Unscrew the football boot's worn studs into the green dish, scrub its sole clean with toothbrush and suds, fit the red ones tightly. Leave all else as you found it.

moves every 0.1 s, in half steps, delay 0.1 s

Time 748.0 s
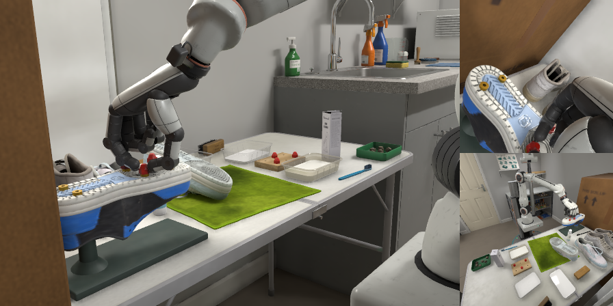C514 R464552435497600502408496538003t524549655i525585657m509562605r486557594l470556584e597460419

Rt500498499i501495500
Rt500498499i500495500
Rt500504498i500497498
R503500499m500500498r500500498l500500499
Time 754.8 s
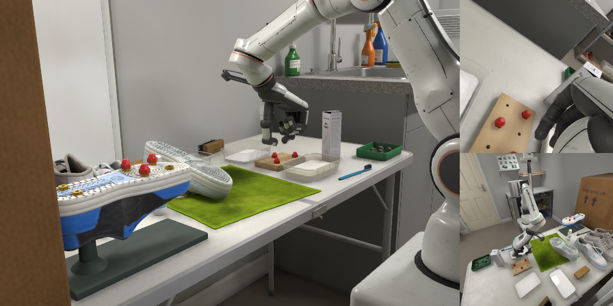C514 R536573565500600500577500563009t524545655i525588657m509562605r486557593l470556585e570475460

R501498498
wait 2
R501498498
R499498497
hold
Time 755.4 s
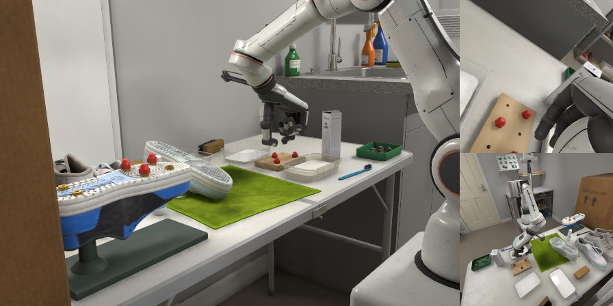C514 R536573565500600501577499563009t524545655i525588657m509562605r486557593l470556585e570475460

hold
hold
R499518502
R496538507
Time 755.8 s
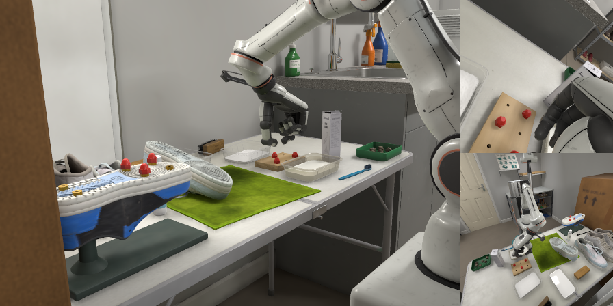C514 R536573565500600501577499563009t524545655i525588657m509562605r486557593l470556585e570475459

R496548507
R498540503
R500534500
R501526498
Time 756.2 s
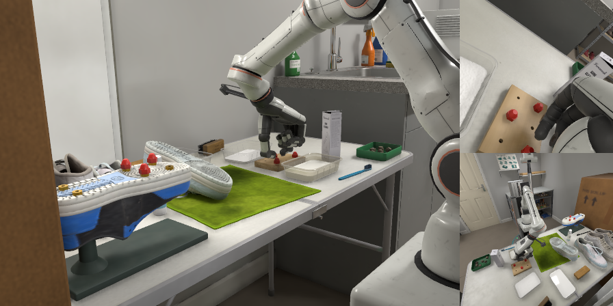C514 R535583566501600500577499563009t524545655i525588657m509562605r486557593l470556585e568478463

R501514498
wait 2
Rt500502500i500497500
Rt501505500i501495500
Ri501494500
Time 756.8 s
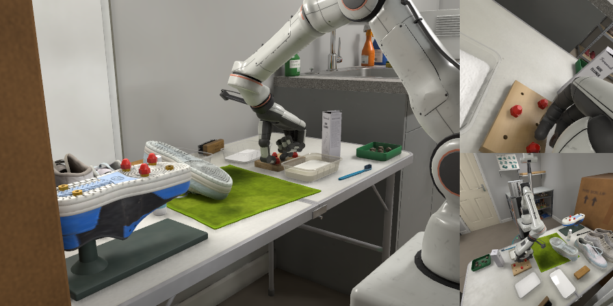C514 R535586566500600501577499563008t524545655i525588657m509562605r486557593l470556585e567479464

Rt500504500i501494500
Rt500498500i501494500
Rt500498499i500498499
Rt500502498i500498498m500500499l500500499
